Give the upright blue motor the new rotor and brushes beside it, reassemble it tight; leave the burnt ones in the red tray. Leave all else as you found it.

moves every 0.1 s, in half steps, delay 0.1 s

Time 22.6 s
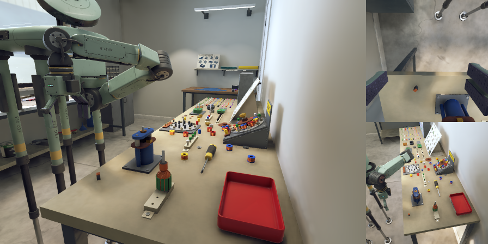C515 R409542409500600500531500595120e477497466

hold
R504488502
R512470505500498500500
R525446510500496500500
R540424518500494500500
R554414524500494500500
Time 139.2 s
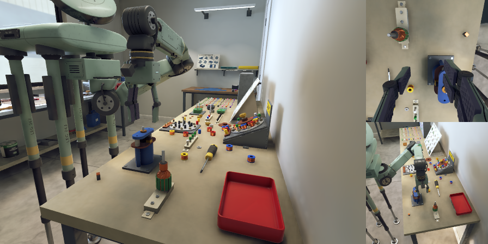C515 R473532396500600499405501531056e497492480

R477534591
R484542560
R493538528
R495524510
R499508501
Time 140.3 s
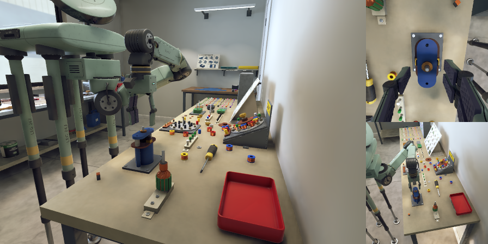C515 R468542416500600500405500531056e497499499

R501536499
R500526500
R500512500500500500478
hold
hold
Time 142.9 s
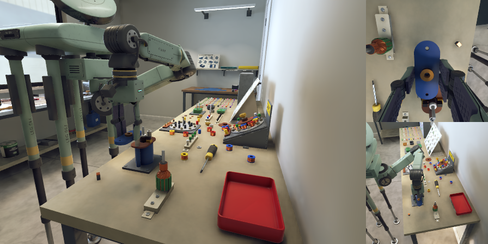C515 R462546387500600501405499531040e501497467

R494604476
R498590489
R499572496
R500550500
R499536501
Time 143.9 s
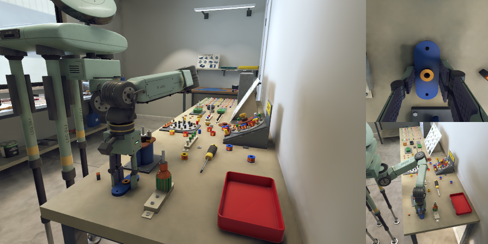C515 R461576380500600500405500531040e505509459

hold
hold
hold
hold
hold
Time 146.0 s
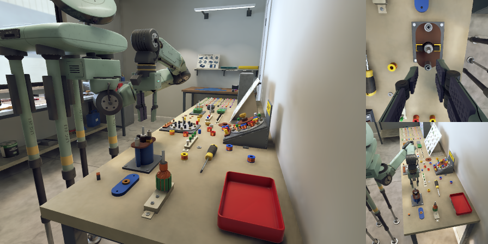C515 R471540424500600499405500531030e495504508

hold
R501502501500500500500
hold
R500502500
R501516499
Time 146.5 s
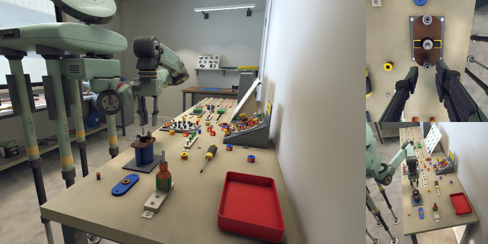C515 R471544426500600500405500531030e494505511

R501532499
R500540500
R500538500
R500524500
R500512500
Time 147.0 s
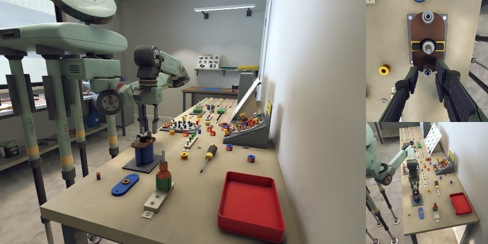C515 R471552426500600500405500531030e495509511

hold
hold
R500500500500500500480
hold
hold
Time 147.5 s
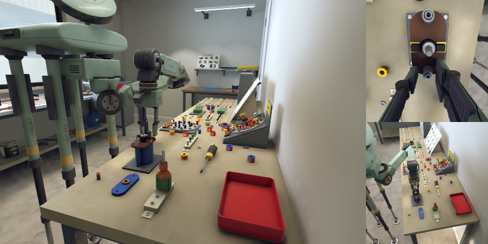C515 R471554426500600500405500531029e495510511

hold
hold
hold
R501496499
R501482499
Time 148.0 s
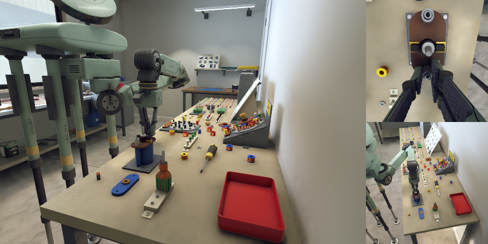C515 R471554426499600500405499531014e495510511

R500466500
R500452500
R503450500
R512460508500496500500
R526472517500490500500
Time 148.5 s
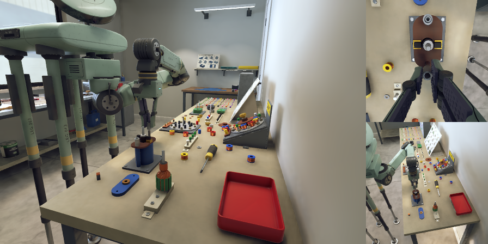C515 R471544426500600500405500531014e494505511

R545500529500482500500
R560526540501476499500e462498559
R562556541501476499500e459504562
R555574537499480499500e472528550
R543588526499486499500e488546538
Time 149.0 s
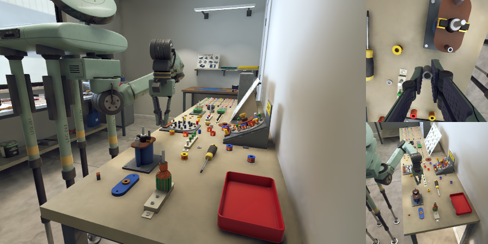C515 R484547434499600500401499515014e487506522

R527590518501490499500e497546524
R515582511501494499500
R506562503499496499500
R500544500
R500532500
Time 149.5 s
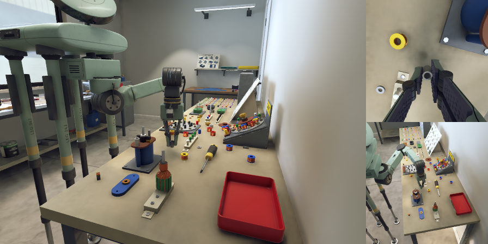C515 R491569438500600500400500506014e486517528

R500520500
R500510500
hold
R499502499
hold
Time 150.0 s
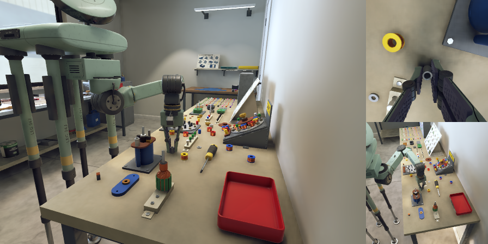C515 R491575438500600500400500505014e486520529

hold
R500500500500500500516
hold
hold
hold
hold
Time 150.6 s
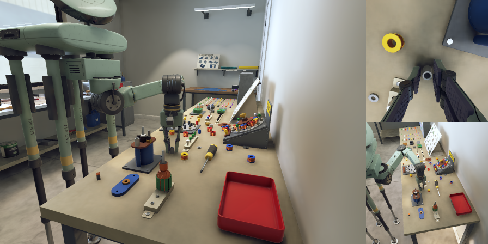C515 R491575438500600500400500505025e486520529

hold
R500496500
R500476500
R500450500
R497428497500502500500
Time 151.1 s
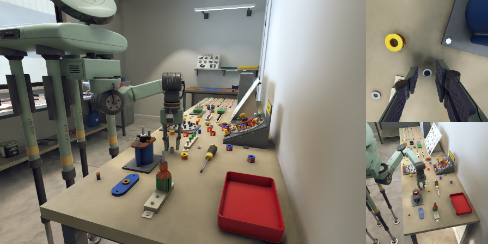C515 R491571438500600500400500505030e486519528

R493414493500504500500
R484404479501508501500
R475398466501512501500
R459408448500518500500
R448424434500524500500
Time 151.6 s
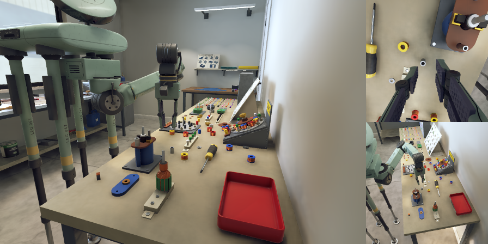C515 R487546433500600500401500513030e487506522

R439446420500528500500
R431472414501532501500
R431502414501532501500
R439528420500528500500e538502401
R460540447499520501500e539532427
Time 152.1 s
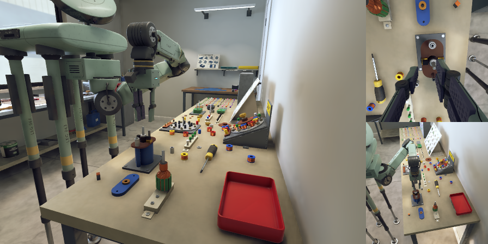C515 R469538411500600501408500539030e494494498

R479540473499510501500e529536463
R492526491
hold
hold
hold
R500516500
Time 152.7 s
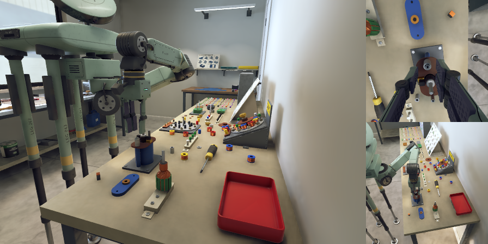C515 R465544406500600500411500545030e500499487

R500532500
R500540500
R500540500
R500526500
R500512500
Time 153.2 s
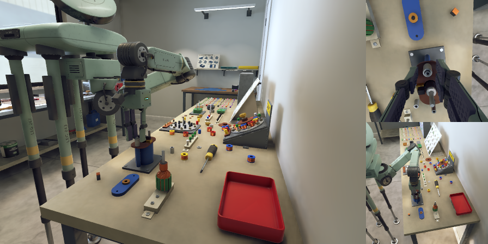C515 R465552406500600500411500545030e501502487

hold
hold
R501500501500502500480
hold
R500500500
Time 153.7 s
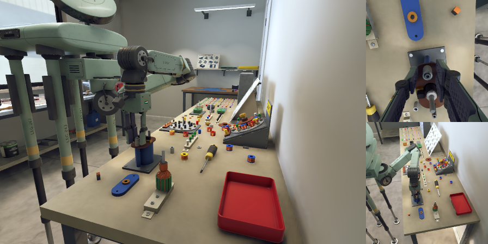C515 R465554406500600500411500546029e501503488

hold
hold
hold
R500496500
R500482500
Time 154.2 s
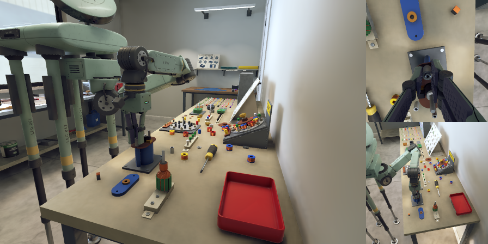C515 R465554406500600500411500546014e501503488

R500466500
R500454500
R499450499
R492462485500502500500
R482480471500506500500
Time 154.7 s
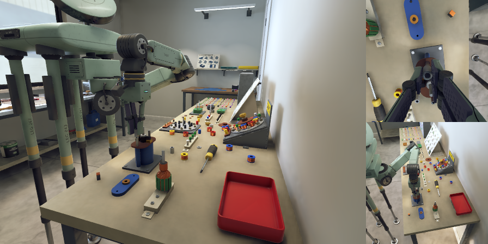C515 R465544406500600500411500546014e500499487

R469504450500508500500
R457524434500512500500e506494417
R450538424499514499500e517528393
R446548419497516500500e514540387
R449556420499516501500
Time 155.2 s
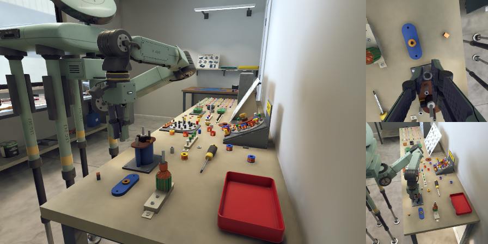C515 R455546391500600501416500554014e501498467

R447560421499514501500
R451564425497514500500
R455566433497514500500
R466564447499510501500
R478556466499506501500
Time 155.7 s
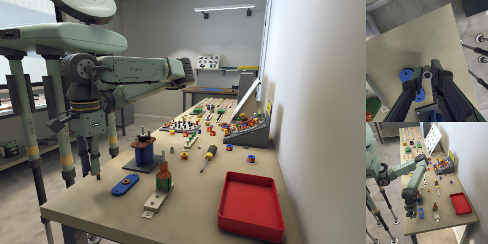C515 R441563371500600501424500565014e498504440

R489546485
R499534496
R500520500
R501510501
R500504500
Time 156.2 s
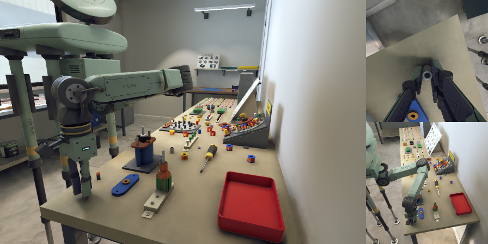C515 R438574366500600500426500567014e498509434

hold
R500500500
hold
R500500500500500500516
hold
hold
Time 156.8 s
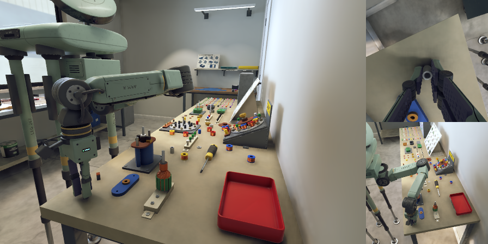C515 R438574366500600500426500567016e498510434

hold
hold
hold
R500496500
R500476500
R503450503500500500540
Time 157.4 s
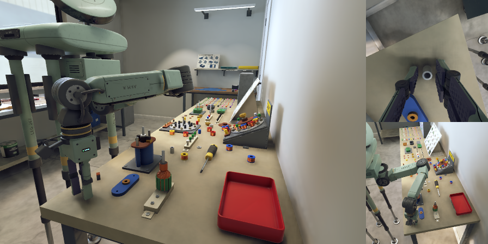C515 R438574366500600500426500567030e498510434

R512434522500496500540
R526428544500490500540
R539428567500484500500
R548432583500480500500
R552442590500478500500
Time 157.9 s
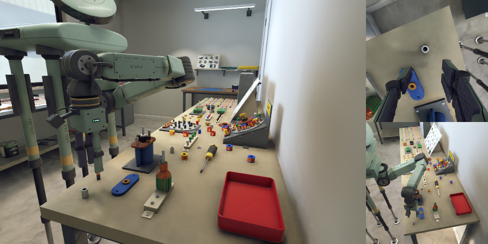C515 R444557375500600499421500562055e499501447

R557446596503476500500
R559454598503476500500e505502616
R559462601503476500500
R557480599503476500500
R553496592503476500500
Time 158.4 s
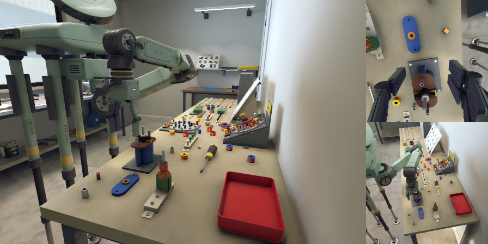C515 R459543401500600499410500543072e502500479

R539516567503484500500
R522530537501492499500
R509524513501496499500
hold
hold
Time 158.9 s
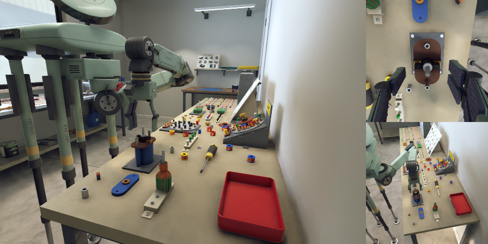C515 R468546416500600500405500532072e500506498

hold
R500518500
R500536500500498500500
R500546500
R500544500
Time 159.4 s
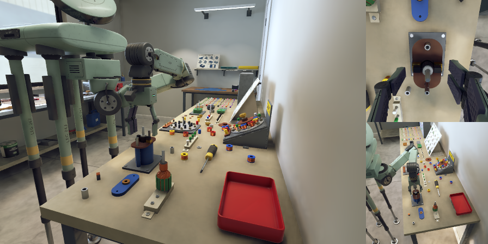C515 R468551416500600500405500531072e500507498

R500530500
R500512500
hold
hold
R500500500500500500480
hold
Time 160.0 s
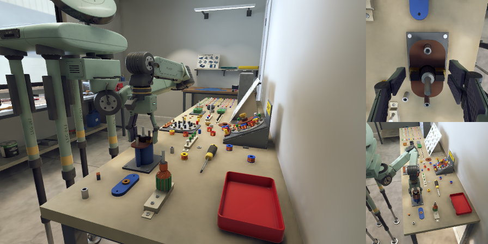C515 R468557416500600500405500531072e501510499

hold
hold
hold
hold
R500492500
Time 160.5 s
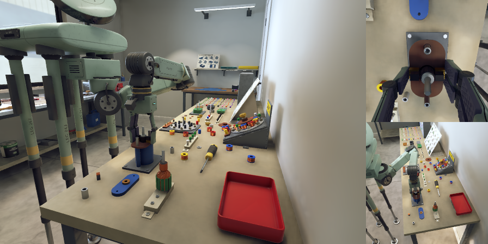C515 R468557416500600500405500531058e501510499

R500476500
R500460500
R500452500
R501450499
R500450500
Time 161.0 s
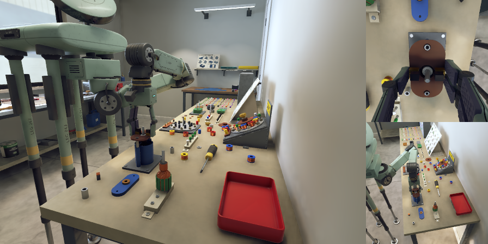C515 R468549416500600500405500531058e500507498

R506452497
R519454491
R541468482
R566490475
R579518469e506508489
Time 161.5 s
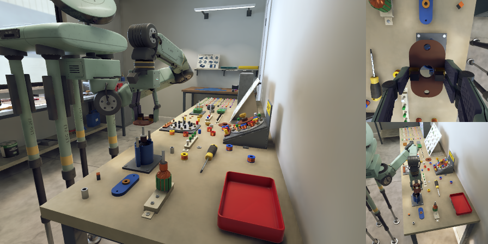C515 R473537414500600500405500531058e499502496

R582546466e503504494
R575568470499502499500e507516496
R561582478e514536495
R548594484
R532598487
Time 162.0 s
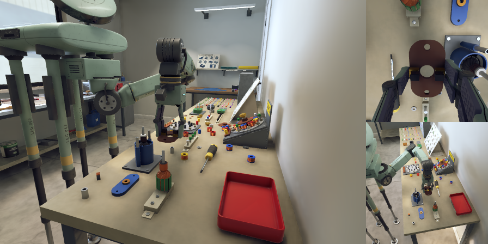C515 R493550406499600500405499531058e502507494

R519590491
R507576496
R501558499
R500540500
R500526500
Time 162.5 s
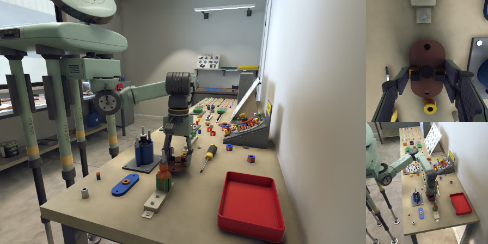C515 R498572404500600500405500531058e504518494

R500514500
R500506500
hold
hold
R500500500500500500514
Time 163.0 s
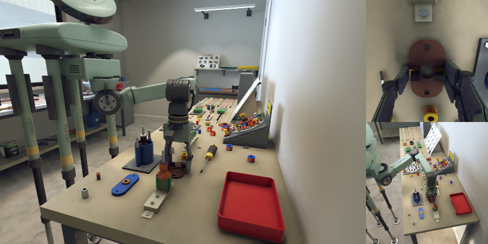C515 R498576404500600500405500531058e505520494

hold
hold
hold
hold
hold
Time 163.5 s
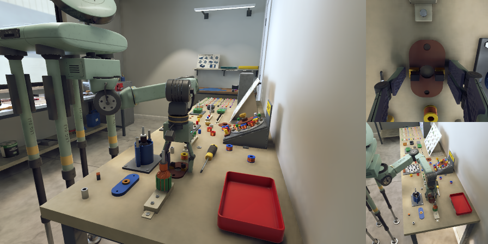C515 R498576404500600500405500531072e505520494

R500496500
R500472500
R500448500500498500460
R497452500500484500460
R496466501500466500460
R496480501500448500460
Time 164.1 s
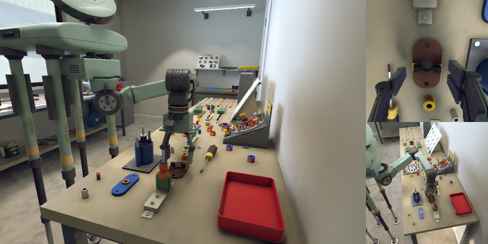C515 R498568404500600499404500527067e504515494

R494486503500436500461
R493492504501432501500
R494494503500430500500
R494496503500430500500
R494498503500430500500
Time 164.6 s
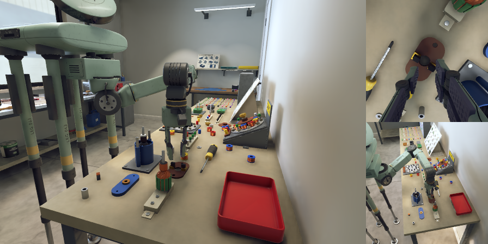C515 R496564404500600500405500469025e502508495

R494498503500430500500e491480502
R493498501500430500500e499498501
R493500501500432500500e504512502
R494502503500436500500
R496502501500452500500
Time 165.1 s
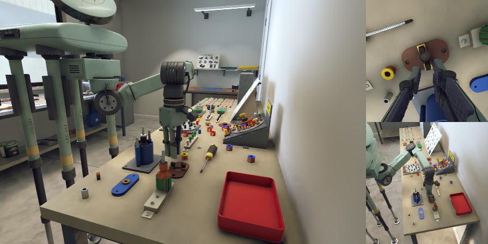C515 R494564405500600500445500417021e500505495

R497502500500466500500
R499502501500484500500
hold
R500500500
hold
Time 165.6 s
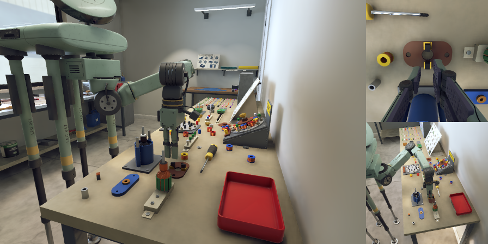C515 R494564405500600500468500405021e499502495

R500502500
R500514500
R501526499
R500534497
R499534499
R500522500
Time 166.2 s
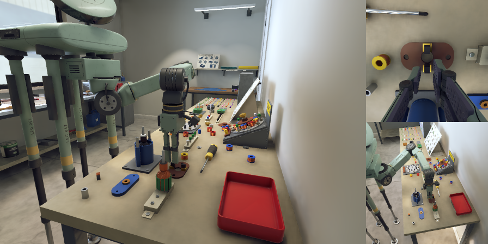C515 R494569405500600500468500405021e500504495

R500510500499500501486
hold
hold
hold
hold
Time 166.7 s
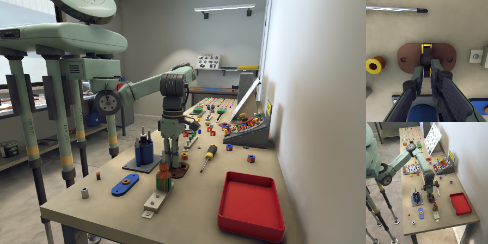C515 R494573405500600500468500405010e501506495

hold
R500498500
R500482500
R504466499500502500500
R519456491500514500500
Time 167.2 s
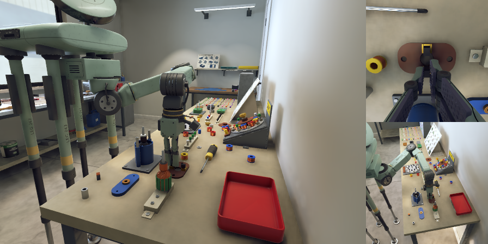C515 R494571405500600500468500405010e500505495

R538452479500530500500
R563458465500550500500
R583466455501566499500
R590476448501572499500
R590482448500572500500
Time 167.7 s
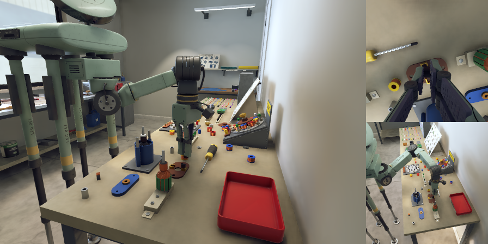C515 R507559398500600500437500423010e502505488

R595488450499574499500
R593494451499572499500
R595498447500574497500
R593504448500572497500
R590512451499570499500
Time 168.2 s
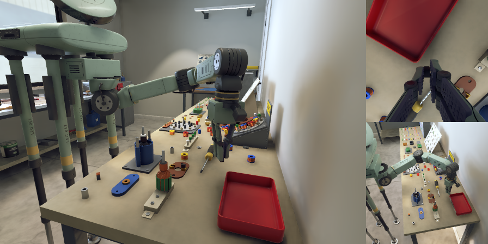C515 R532556383499600500402499481010e506511468

R583520455497566497500
R560526468499548496500
R535528482500526497500
R516518491500512497500
R504508496
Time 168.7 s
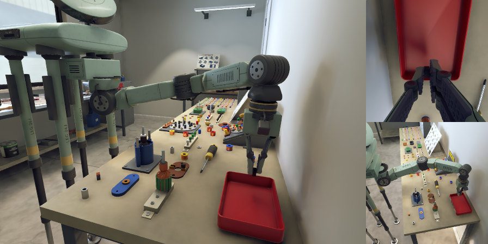C515 R550561373498600500405498530010e504516449

hold
R501500501
R503502500
R503518497499500499500
R504534496
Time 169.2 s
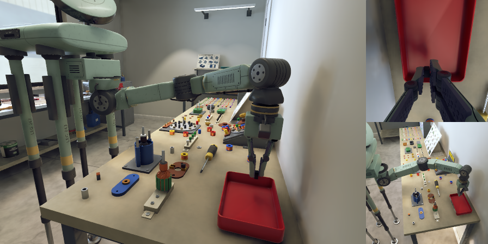C515 R551562373500600500405499532010e504517448

R506546497
R503544497
R500528500
R499512501500500500511
R500504500
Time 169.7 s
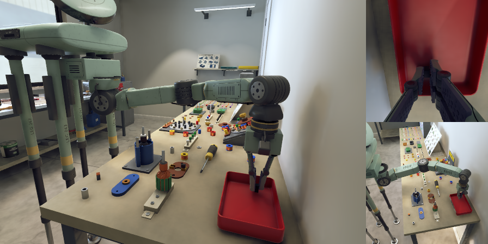C515 R552572372500600500405500532010e505521449

hold
hold
R500496500
R500482500
R497466500
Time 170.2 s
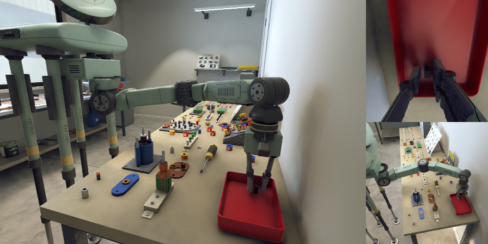C515 R552573372500600500405500532021e506522449

R492438500500498500500
R481414503500496500500
R457402506500492500500
R433408509500486500500
R410424511500482500500
